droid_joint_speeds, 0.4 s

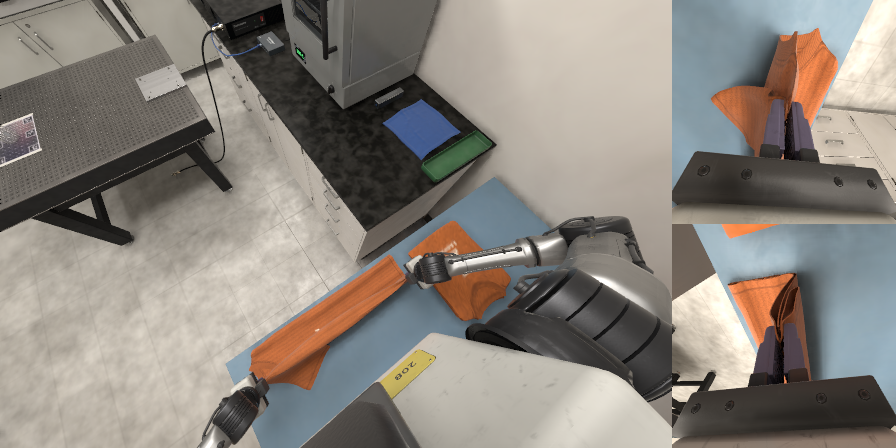R joints -19 63 -50 122 15 -59 -24, 151 -325 149, 9 0 -100, -100 2 -9, 5. L joints 0 61 -69 123 15 -64 -18, 168 283 149, 8 0 -100, 100 -2 8, 5. Torso joints 635. Base. Head -35 69. Camera 206 -32 958, 30 -21 -93, -58 -82 0

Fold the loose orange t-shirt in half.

[0.13, 0.12, 0.09, 0.20, 0.17, -0.13, -0.02, 0.97, 0.16, 0.07, 0.09, 0.18, 0.16, -0.15, -0.06, 0.97, 0.000, 0.000, 0.000, 0.000, 0.00, 0.00]
